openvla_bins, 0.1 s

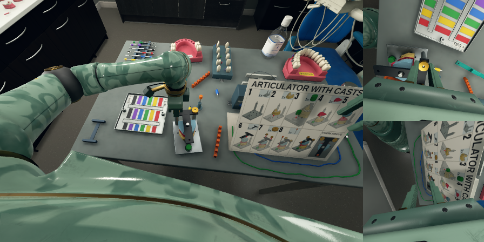R 386 -5 333, 0 50 86, -1 -86 50, 32. L -20 -40 570, 0 49 87, -1 -87 49, 24. Base. Head 15 60. Camera 592, 0 -50 -87

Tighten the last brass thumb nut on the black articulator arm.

128 128 128 128 128 128 75 128 128 128 128 128 129 46 128 128 128 128 128
